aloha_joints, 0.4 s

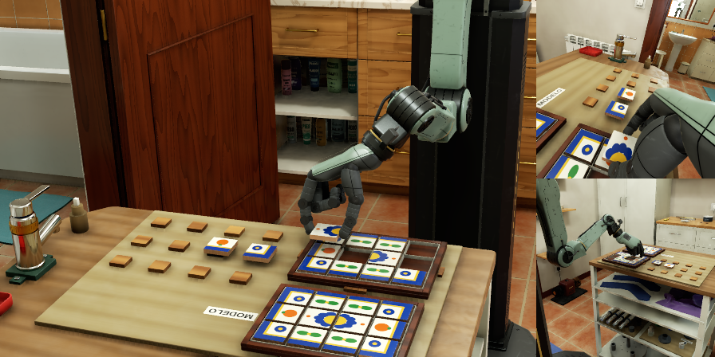R joints -1 0 114 -37 -89 89, 564 -119 66, 42 0 -91, 3 -100 2, 28, tips 19 24 149, 20 88 150, 8 54 76, -14 51 68. Torso joints 651. Camera 1950 375 790, -84 -37 -39, -38 92 -5
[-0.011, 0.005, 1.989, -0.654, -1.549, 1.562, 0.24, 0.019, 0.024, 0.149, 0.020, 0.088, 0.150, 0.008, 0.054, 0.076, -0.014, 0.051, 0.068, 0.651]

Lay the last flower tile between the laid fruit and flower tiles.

[-0.141, 0.023, 1.935, -0.687, -1.593, 1.678, 0.11, 0.020, 0.034, 0.147, 0.021, 0.078, 0.148, 0.008, 0.053, 0.076, -0.014, 0.051, 0.068, 0.651]
